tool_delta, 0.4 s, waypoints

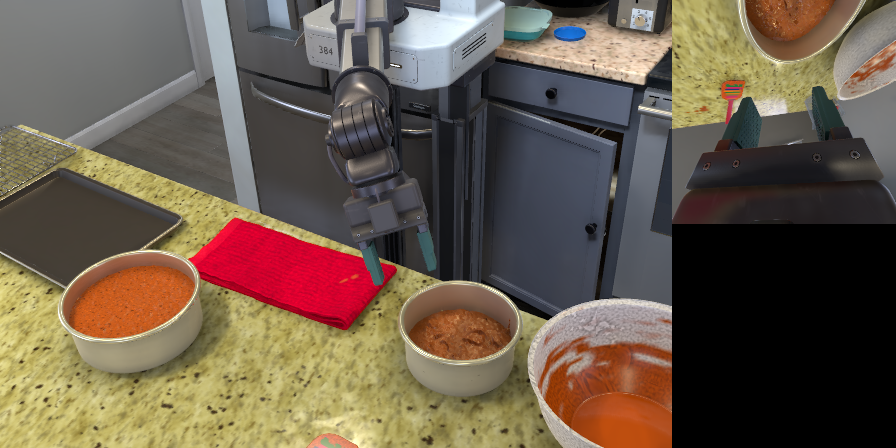R 36 633 793, 24 87 -43, 97 -26 1, 60. Camera 817, -5 58 82, 100 8 0

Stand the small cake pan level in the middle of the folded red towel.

R518489536499499500500
